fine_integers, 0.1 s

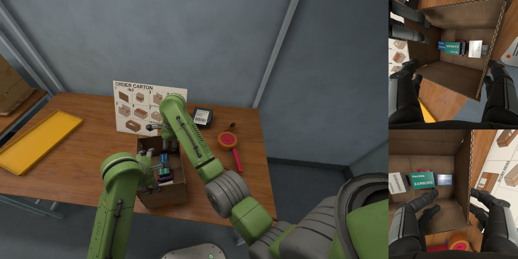R 566 25 186, 19 17 -97, 98 0 19, 57, tips 18 -36 146, 18 37 146, -18 37 146, -18 -36 147. L 412 94 224, 45 -9 -89, -89 -7 -45, 126, tips 18 75 146, 18 -74 146, -18 -74 146, -18 75 146. Base. Camera 107 -13 799, 63 -12 -77, -18 -98 0
56582,2496,18556,21740,22121,4058,5695,1803,-3578,14628,1842,3717,14647,-1843,3691,14648,-1842,-3598,14663,41183,9434,22362,-20467,19503,-5829,12610,1832,7531,14615,1842,-7408,14611,-1842,-7401,14627,-1842,7496,14610,0,0,0

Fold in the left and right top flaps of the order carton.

55578,2427,17887,21708,22606,3662,5421,1803,-3631,14622,1842,3437,14645,-1842,3397,14648,-1842,-3568,14660,42259,9506,21396,-20697,19546,-5519,12610,1832,7231,14715,1842,-7401,14617,-1842,-7394,14633,-1842,7305,14698,8,23,-1
